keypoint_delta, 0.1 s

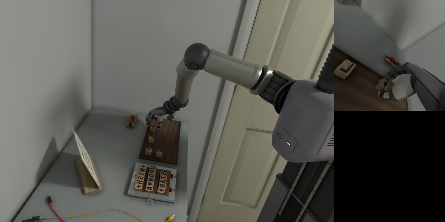R 29 667 1054, -5 100 2, -91 -5 42, 29, tips 12 18 105, 20 60 105, 5 60 105, -9 34 55. Base. Camera 1495, 7 48 88, 99 -14 0

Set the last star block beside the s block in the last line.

R500501500497499502505500499t500503500i500498500m500498500r500501499 B500500500
